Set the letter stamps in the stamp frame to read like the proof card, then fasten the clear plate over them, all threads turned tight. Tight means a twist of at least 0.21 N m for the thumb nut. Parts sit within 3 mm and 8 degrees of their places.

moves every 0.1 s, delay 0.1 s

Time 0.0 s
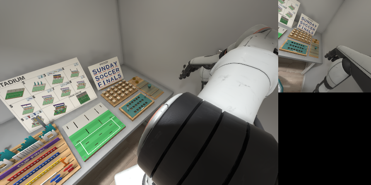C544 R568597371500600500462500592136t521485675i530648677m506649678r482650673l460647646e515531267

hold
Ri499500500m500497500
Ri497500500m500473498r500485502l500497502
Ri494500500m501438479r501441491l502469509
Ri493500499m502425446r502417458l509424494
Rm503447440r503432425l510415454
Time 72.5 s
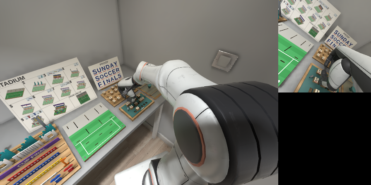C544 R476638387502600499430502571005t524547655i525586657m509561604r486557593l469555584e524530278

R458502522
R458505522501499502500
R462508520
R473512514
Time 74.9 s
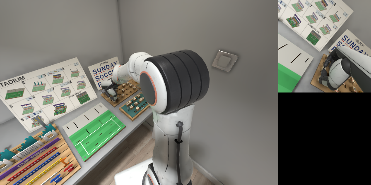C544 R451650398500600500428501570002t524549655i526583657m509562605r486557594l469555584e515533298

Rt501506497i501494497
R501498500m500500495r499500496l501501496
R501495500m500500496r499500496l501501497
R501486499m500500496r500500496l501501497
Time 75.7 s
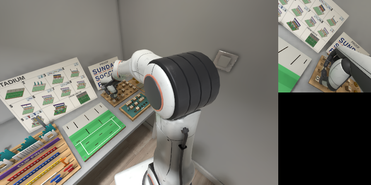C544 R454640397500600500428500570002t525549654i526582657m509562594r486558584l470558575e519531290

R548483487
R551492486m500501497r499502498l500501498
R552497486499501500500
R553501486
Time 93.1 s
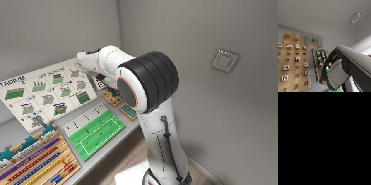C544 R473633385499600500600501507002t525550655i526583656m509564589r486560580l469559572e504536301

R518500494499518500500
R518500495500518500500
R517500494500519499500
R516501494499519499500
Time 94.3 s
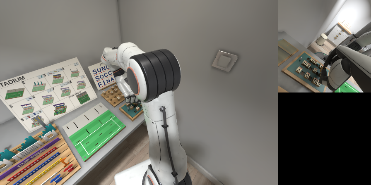C544 R492638379499600500572501430002t525550655i526583656m509564589r486560580l469559572e508538311

R501506499499504500500
hold
R501499499501500500500
hold
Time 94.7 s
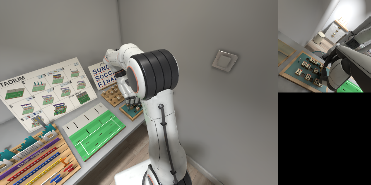C544 R492640378500600500569500428002t525550655i526583656m509564589r486560580l469559572e508539312

hold
R498503503
R496507506500499500500
R497510504
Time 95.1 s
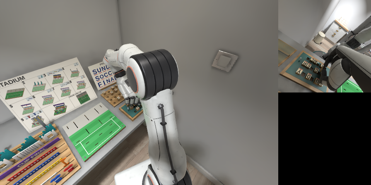C544 R491642380500600500570500428002t525550655i526583656m509564589r486560580l469559572e507540314

R499511501
R500509500
R501506499
R501504499
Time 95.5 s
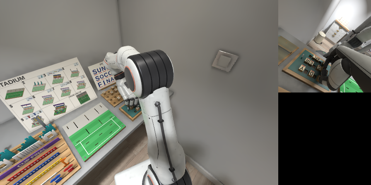C544 R491646380500600500570500428002t525550655i526583656m509564589r486560580l469559572e506541315

R501503499
hold
hold
R500503499
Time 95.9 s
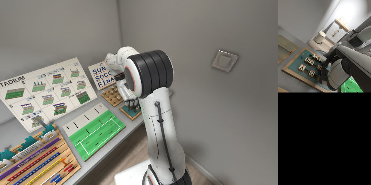C544 R491647380500600500570500428002t525550655i526583656m509564589r486560580l469559572e506541315

R500506499
R501506498
R501503498t500505498i500496498
R500500498t500502499i500499499
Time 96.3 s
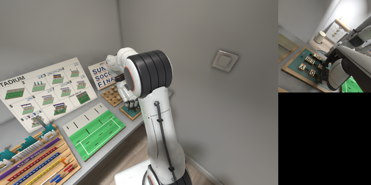C544 R491649380500600500570500428002t525550655i526583656m509564589r486560580l469559572e505541316

Rt500499500i500501500
Rt500498500i500501500
R501498499i500502500
R501489499
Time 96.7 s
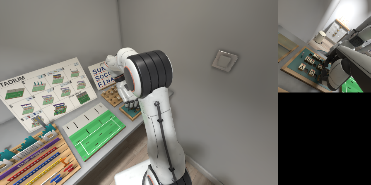C544 R490649380500600500570500428004t524549655i526584656m509564589r486560580l469559572e505541316

R501479500500499500500t500499500m500499503r500499502l500499502
R499479501500493500500m500498509l500499504
R496486502500486500500m500498512r500498508l500498504
R493491504500482500500m500499510r500498506l501498508
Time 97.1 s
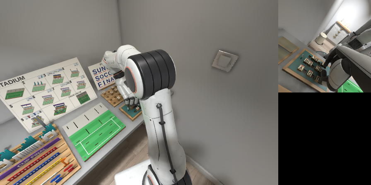C544 R489641380499600500577500436004t524548655i526585656m509562597r486559584l469558576e506539312

R492494505500481500500m500500503r500499504
R491495506500482499500m500500503r500500503l501499506
R490496506501481499500m500500503r500500503
R490497506501481500500r500500503
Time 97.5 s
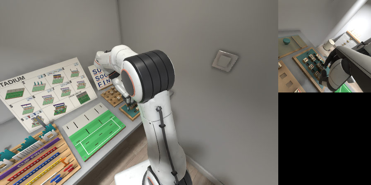C544 R485639383500600500592500461004t524548655i526586656m509561603r486558590l470556584e504539309

R490498506500482501500m499501502r500500503
R490498507500482500500r500500503
R489499507501482500500
R489499507501482500500m500500501
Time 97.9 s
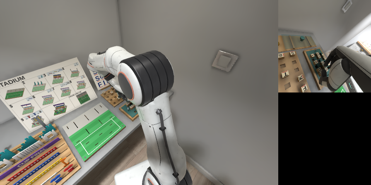C544 R480639386500600500599500488005t524547655i526586656m508562605r486557593l470556584e503538307

R489499507500482500500
R489499507500482501500
R489499506501481501500
R490499506501482501500
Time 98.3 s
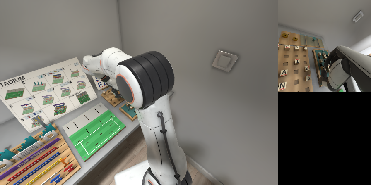C544 R475639389500600499599500516005t524547655i526586656m509562605r486558593l470556584e503537304

R489500507501482501500
R489501507500481500500
R490501506500482500500
R491502506501482501500
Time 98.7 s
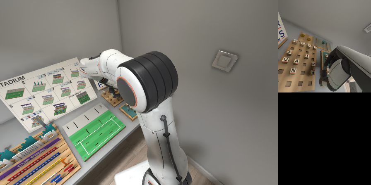C544 R470640393501600499591500542005t524547655i526586656m509562605r486558593l470556584e504536301

R491503506501481501500
R492504505501482501500
R494505503501483501500
R497507502501486501500
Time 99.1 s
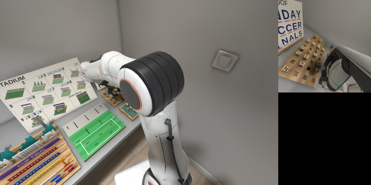C544 R466642395500600500575500566005t524547655i526586656m509562605r486558593l470556584e506535298

R499506501501491501500
R500504500500496500500
R501501499500499500500
R501500499
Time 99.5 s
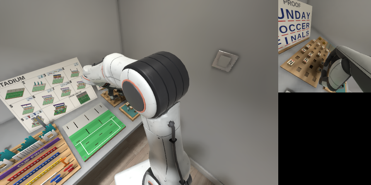C544 R466644395500600500569500572005t524547655i526586656m509562605r486558593l470556584e507534297

hold
R501500500
R499504502
R498510504
R498512504
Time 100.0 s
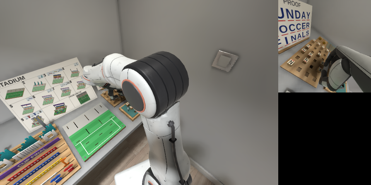C544 R465645396500600500570500572005t524547655i526586656m509562605r486558593l470556584e506535299

R499511502501500501500
R500508500
R501504500
R501501500
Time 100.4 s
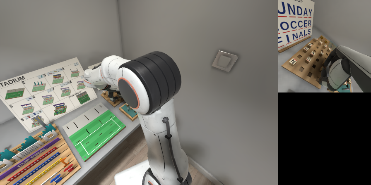C544 R465650397500600500570500572005t524547655i526586656m509562605r486558593l470556584e505535300

hold
Ri499500501
Rt500503500i500498501
Rt500505500i500496501
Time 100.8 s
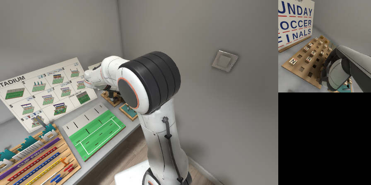C544 R465650397500600501570500572004t524548655i525585656m509562605r486558593l470556584e504536301

Ri500495500
Rt500499500i500499500
Rt500502498i500498498m500500499r500500499
Rt501505497i501496497m500500496r500500496l501501497
